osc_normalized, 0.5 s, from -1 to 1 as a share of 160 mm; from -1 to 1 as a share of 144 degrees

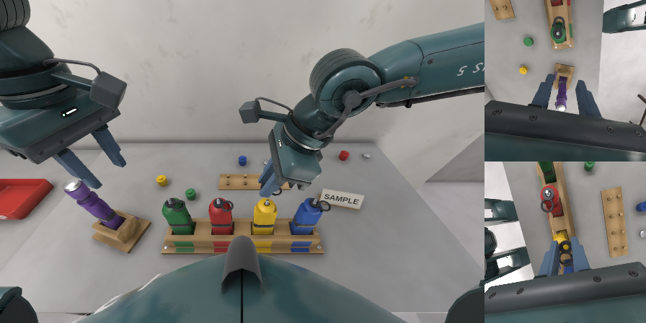R 321 -46 223, 3 32 -95, 100 1 4, 21. L 300 220 291, 0 0 -100, -94 34 0, 38. Base. Head 0 45. Camera 110 0 499, 71 0 -71, 0 -100 0

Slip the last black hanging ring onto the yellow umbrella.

[-0.073, -0.035, -0.020, 0.008, 0.013, -0.038, 1.00, 0.000, 0.000, 0.000, 0.000, 0.000, 0.000, 0.31, 0.000, 0.000, 0.000, 0.000, 0.000]
